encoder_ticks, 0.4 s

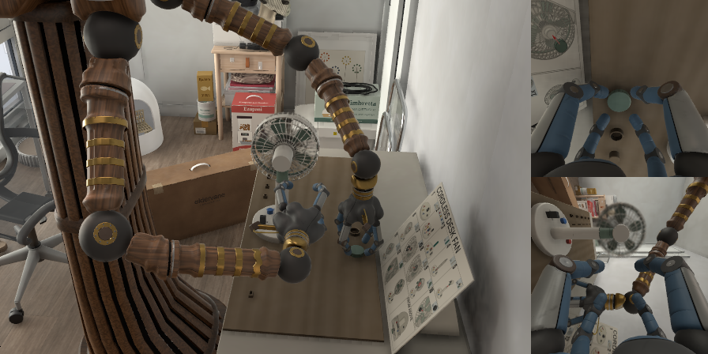R joints 90 43 -109 92 133 -74 -56, 523 -182 1057, 3 100 -2, 71 -1 70, 79, tips 0 -49 178, 50 0 179, 0 49 179, -50 0 179. L joints 4 68 -114 59 81 -59 112, 693 -62 824, 0 0 -100, -64 -77 0, 62, tips 0 41 179, 40 0 179, 0 -41 179, -41 0 179. Torso joints 534. Base. Camera 552 -1442 1886, -9 85 -52, 99 10 0
3075,2540,813,3095,3566,1211,1409,79,0,-49,178,50,0,179,0,49,179,-50,0,179,2094,2818,756,2718,2972,1377,3321,62,0,41,179,40,0,179,0,-41,179,-41,0,179,534,0,0,2048

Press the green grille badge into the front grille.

3075,2540,813,3095,3566,1211,1409,79,0,-49,178,50,0,179,0,50,179,-49,0,179,2083,2800,760,2687,2966,1387,3306,62,0,41,179,41,0,179,0,-41,179,-41,0,179,534,0,0,2048
